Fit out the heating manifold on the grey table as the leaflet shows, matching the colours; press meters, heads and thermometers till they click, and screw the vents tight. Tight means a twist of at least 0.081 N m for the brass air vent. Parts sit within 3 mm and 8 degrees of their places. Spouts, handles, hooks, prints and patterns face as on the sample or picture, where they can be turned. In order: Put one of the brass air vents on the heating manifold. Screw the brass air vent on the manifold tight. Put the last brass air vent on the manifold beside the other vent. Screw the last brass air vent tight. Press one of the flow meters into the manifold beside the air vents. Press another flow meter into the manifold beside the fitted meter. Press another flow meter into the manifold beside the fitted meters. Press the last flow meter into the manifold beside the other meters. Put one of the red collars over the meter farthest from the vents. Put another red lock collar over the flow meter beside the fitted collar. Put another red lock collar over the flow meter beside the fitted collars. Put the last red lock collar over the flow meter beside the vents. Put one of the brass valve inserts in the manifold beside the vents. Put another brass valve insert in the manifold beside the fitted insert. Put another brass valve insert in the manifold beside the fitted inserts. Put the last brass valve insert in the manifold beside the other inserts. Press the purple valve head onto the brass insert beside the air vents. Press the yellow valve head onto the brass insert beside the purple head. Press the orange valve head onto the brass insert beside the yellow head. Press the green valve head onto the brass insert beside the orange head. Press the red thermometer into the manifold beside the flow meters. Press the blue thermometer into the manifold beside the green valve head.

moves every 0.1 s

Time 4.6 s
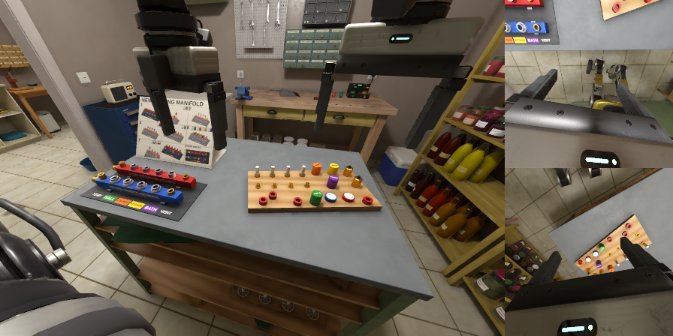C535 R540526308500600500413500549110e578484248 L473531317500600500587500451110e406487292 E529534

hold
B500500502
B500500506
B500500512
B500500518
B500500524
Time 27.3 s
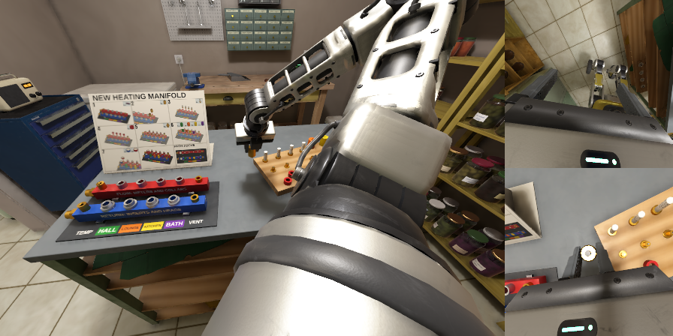C539 R496580375492586551598499518026e557491329 L408530202500600500548500588110e434485135 E438538

R452500475499488501500e484516521
R452500475500487500500e481521523
R451500475500487500500e476521524
R453500477500488501500e471513519
R456500479500489501500e465501512
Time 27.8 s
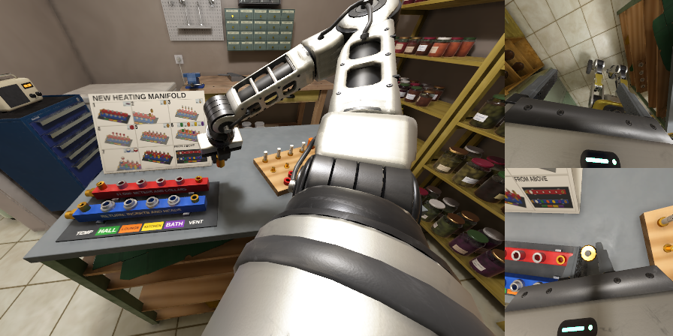C539 R472580363482586547593499538026e545501341 L408530201500600500548500588110e434485135 E438538

R461502480500490501500e464494507
R467503482500491501500e466492503
R478505488500494501500
R488506494500496501500
R495504498
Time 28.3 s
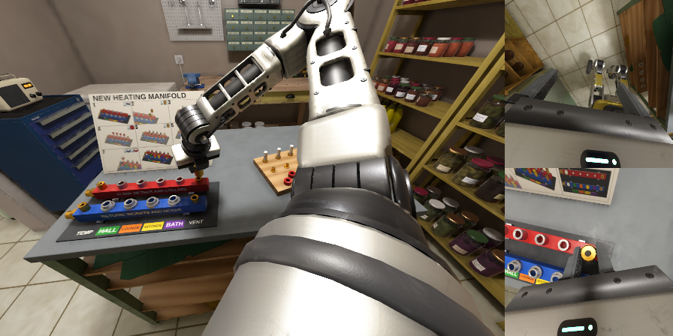C539 R456583354474586544586500551026e530498343 L408530202500600500548500588110e434485135 E438538

hold
hold
hold
R500499500
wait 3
R498501501
R497503502
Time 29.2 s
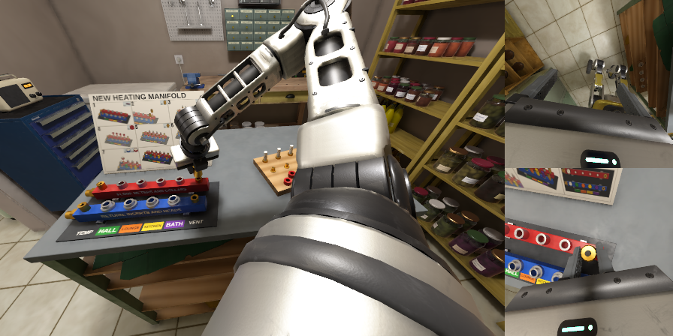C539 R455583354473586544586500552026e529498344 L408530202500600500548500588110e434485135 E438538

R498505502
R499506501
R500506500
R500506499
hold
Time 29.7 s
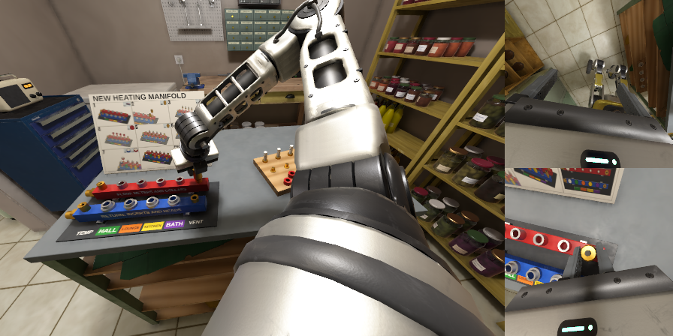C539 R454586354473586544586500552026e527499344 L408530202500600500548500588110e434485135 E438538

hold
R500501501
R500500501500500500513
hold
R500500500499498499500
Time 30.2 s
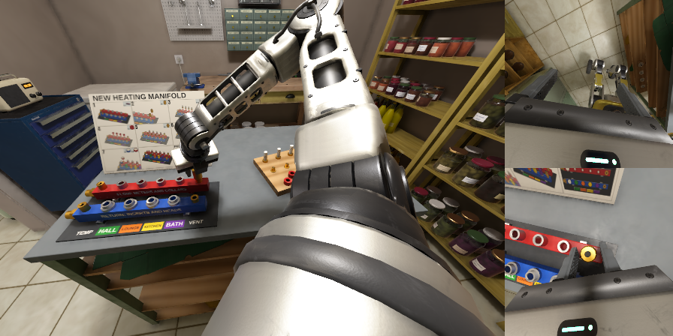C539 R454586355473586544586500552039e527499344 L408530201500600500548500588110e434485135 E438538

R500500499498489499500
R499500499497479498500
R500500499497471497500
R500500498497468497500e517500496
R499500498497467496500
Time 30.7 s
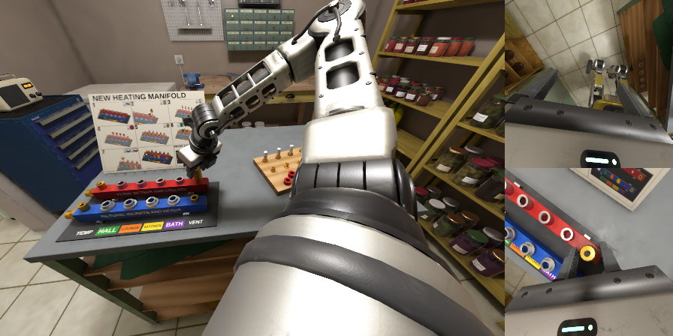C539 R454586354462589524554500584039e536501344 L408530201500600500548500588110e434485135 E438538

R499500499498467495500
R500501499499466495500e507508502
R501501499499466495500
R501500499500464495500
R501501498501460494500
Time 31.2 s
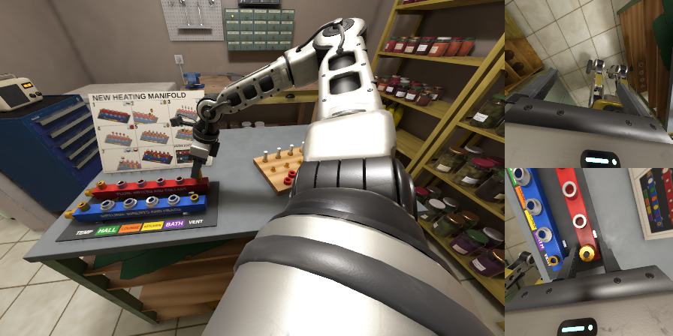C539 R454586353464593497492500600039e540506345 L408530201500600500548500588110e434485135 E438538

R501501498502456493500
R501501499503454493500
R501500499504454494500
R501500499505453495500
R501501500505453496500
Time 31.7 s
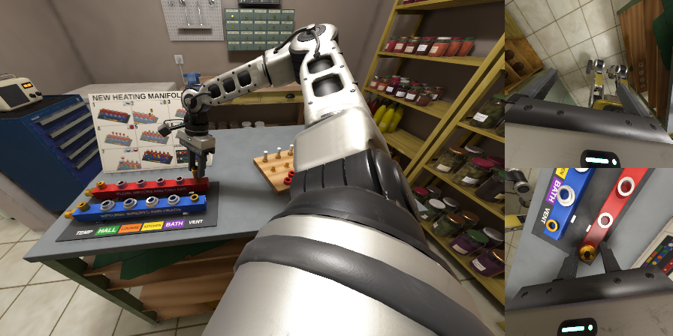C539 R455586353484597482424500565039e529508348 L408530202500600500548500588110e434485135 E438538

R501501500506454497500
R501501501507456498500
R501500501507457499500
R500500501507458500500
R500501500506459501500
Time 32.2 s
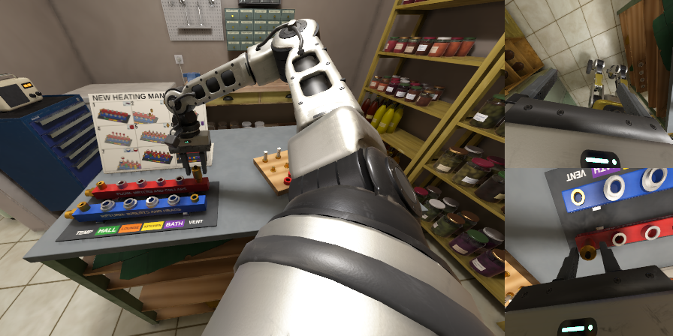C539 R455587353502599489402500481039e521507348 L408530201500600500548500588110e434485135 E438538

R500501500506462502500
R501500501505465502500
R500500501504467503500
R500500500503470503500
R500500500503476503484
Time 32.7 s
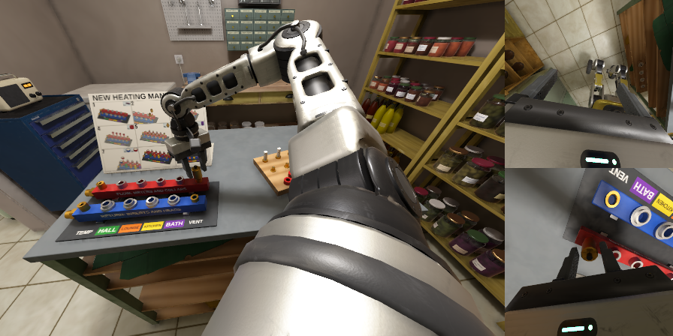C539 R455587353501600499432500427039e522507348 L408530201500600500548500588110e434485135 E438538

R500500500502487502500
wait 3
R500500501500500500495
R500501501
R500502501
R501503501500505500500
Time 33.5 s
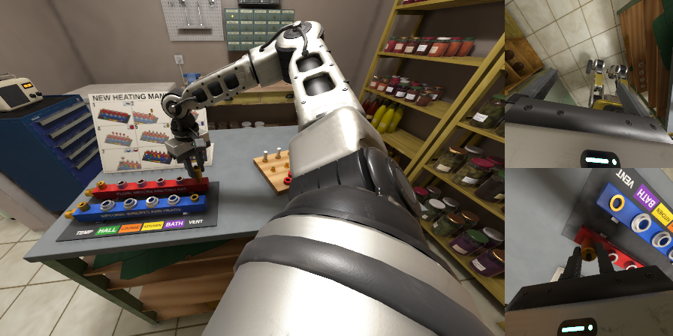C539 R455587353500600500437500422027e522507348 L408530202500600500548500588110e434485135 E438538

R501503501500517500500e500502501
R501503501500530500500
R500503501500542500500
R500503501500549500500
R500503501500552500500
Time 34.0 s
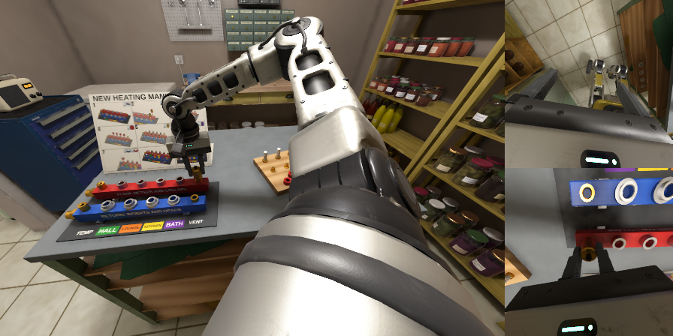C539 R455587353500600500405500470027e522506348 L408530202500600500548500588110e434485135 E438538

R500503501500552500500e497496498
R500503501500552500500
R500503501500552500500
R499503501500552500500
R499503501500552500500
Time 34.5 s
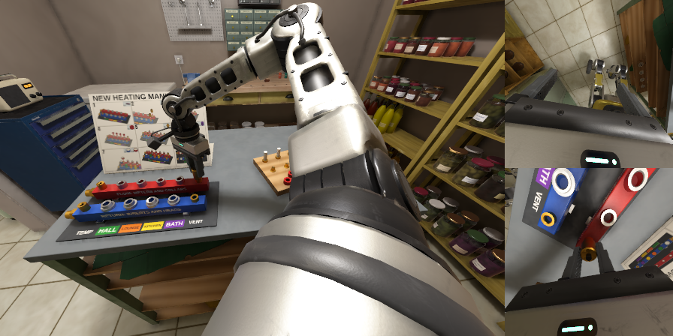C539 R455587353500600500426500568027e520502346 L408530202500600500548500588110e434485135 E438538

R499503501499552500500
R499503501499552500500
R498502501500552500500
R498502501500552500500e493492496
R498502502500552500500
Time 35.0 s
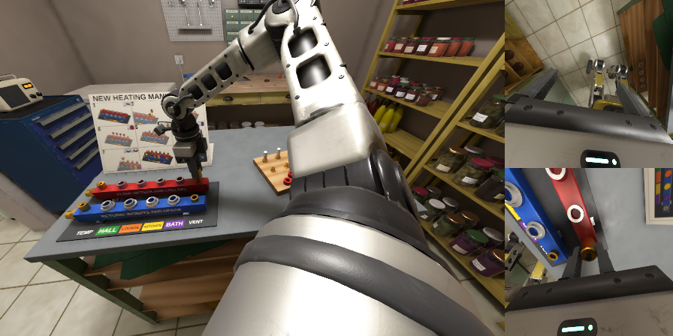C539 R455588353500600500513500599027e517497343 L408530202500600500548500588110e434485135 E438538

R498502502500552500500
R498502502500552500500e496497497
R498502502500552500500
R498502503500552500500e498501500
R498502503500552500500e500503502
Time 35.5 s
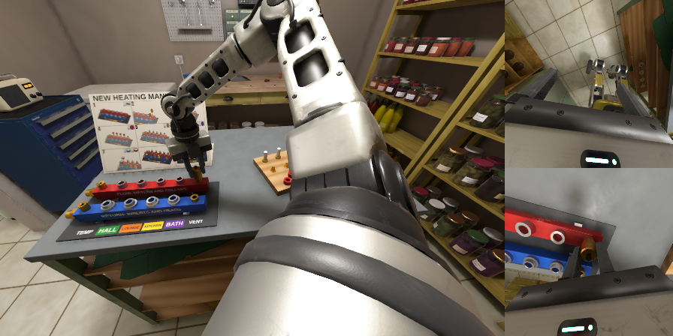C539 R455587353500600500588500547027e515494342 L408530202500600500548500588110e434485135 E438538

R499502503500552500500e500502501
R499502503500552500500e500502502
R499502503500552500500e499500500
R499502503500552500500e499501500
R499502503500553500500e499500500
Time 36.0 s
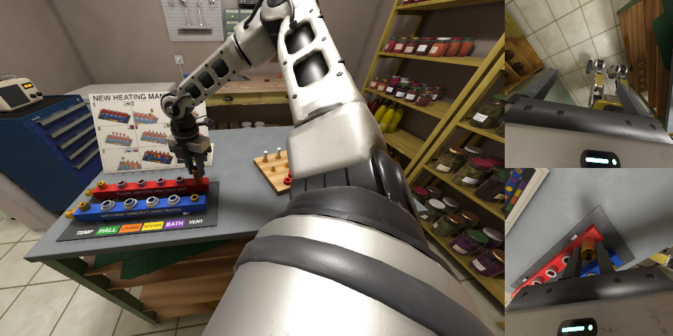C539 R455587353500600500589500455027e515495342 L408530202500600500548500588110e434485135 E438538

R500502503500546500500e501503502
R500502503500527500500
hold
hold
R500502503500511500500
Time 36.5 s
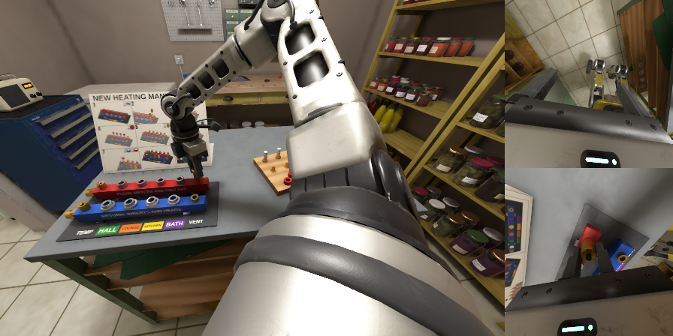C539 R455587353500600500570500429027e515495342 L408530202500600500548500588110e434485135 E438538

R500502503500519500500
R500502503500515500500
R500502503500507500500
R500502503500503500500
hold
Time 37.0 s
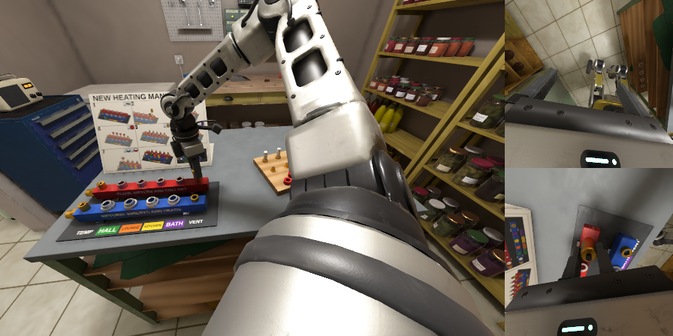C539 R455587353500600500555500417027e514494341 L408530202500600500548500588110e434485135 E438538

hold
R500502503500487500512e505506505
R500502503500472500500
R501502502500460500500
R500500500500453500500
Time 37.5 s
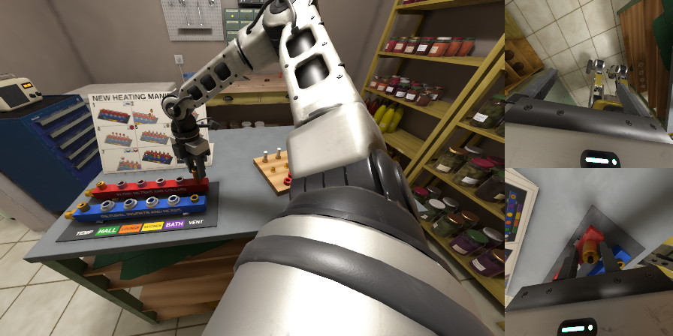C539 R455588353500600500586500450039e516497343 L408530202500600500548500588110e434485135 E438538

R500499499500450500500
R500500500500449500500
R500501500500449500500
R500500500500449500500e507512506
R500500500500449501500
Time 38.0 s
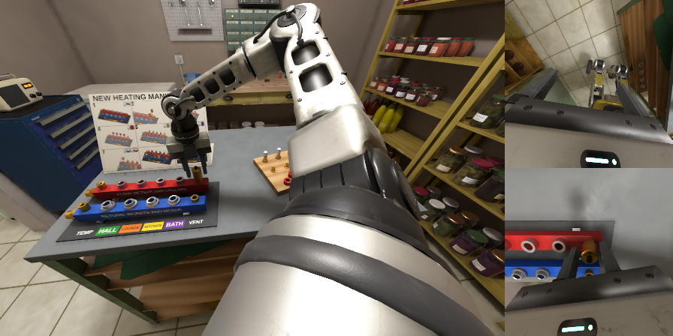C539 R455588353500600500591500542039e520502346 L408530202500600500548500588110e434485135 E438538

R500501500500449500500
R500500500500449500500
R500500500500449500500
R500500500500449500500
R500500500500449500500
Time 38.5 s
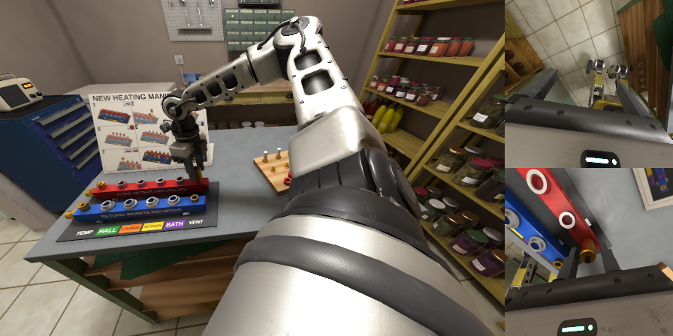C539 R455588353500600500518500598039e521506347 L408530201500600500548500588110e434485135 E438538

R500500500500449500500e504509503
R500500500500449500500
R500500500500449500500
R500500500500450500500
R500500500500450500500
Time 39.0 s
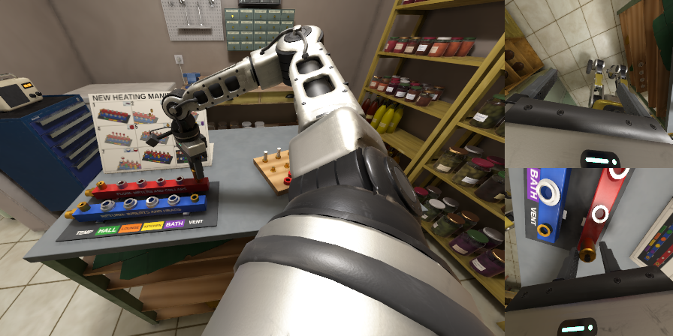C539 R455588353500600500437500578039e523509348 L408530201500600500548500588110e434485135 E438538

R500500500500449500500
R500500500500449500500e503508503
R500500500500449500500
R500501500500449500500
R500500500500449500500e499497499
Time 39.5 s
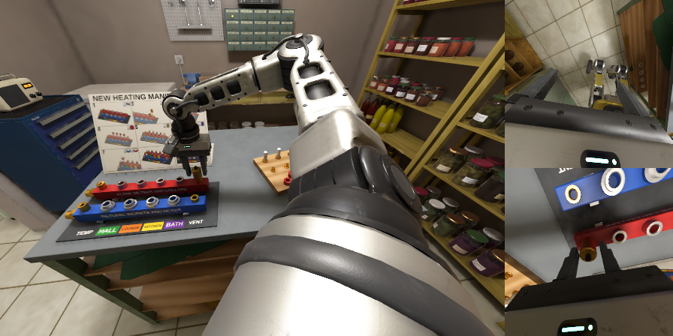C539 R455588353500600500401500484039e524512349 L408530202500600500548500588110e434485135 E438538

R500500500500449500500
R500500500500451500500
R500500500500461500500
R500500500500475500484
R500500500500499500500
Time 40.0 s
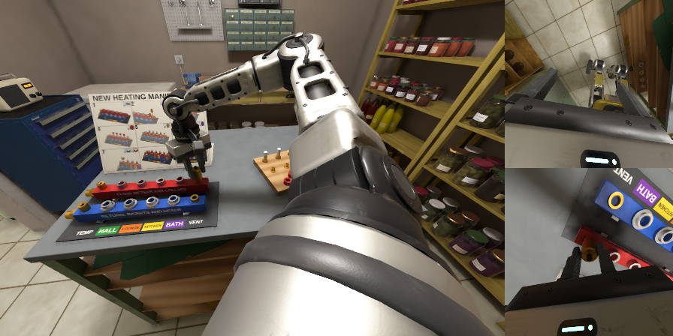C539 R455588353500600500433500426030e524511349 L408530201500600500548500588110e434485135 E438538

R500500500500523500500
R501500501500539499500
R500500501500547499500
R500500500500551500495e499497499
R500500500500551500500
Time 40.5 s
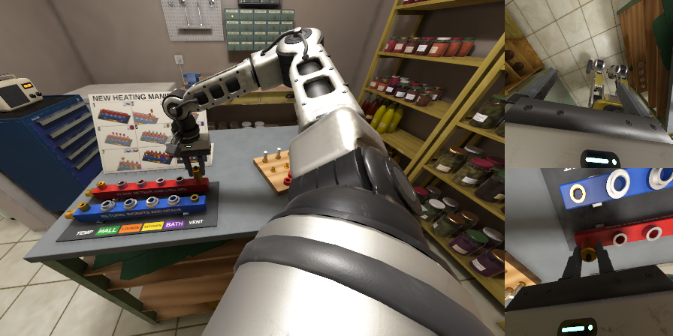C539 R455588353500600500400500495026e523509349 L408530202500600500548500588110e434485135 E438538

R500500500500551500500
R499500500500551500500
R499500500500551500500
R499500500500551500500e498495498
R499500501500551500500
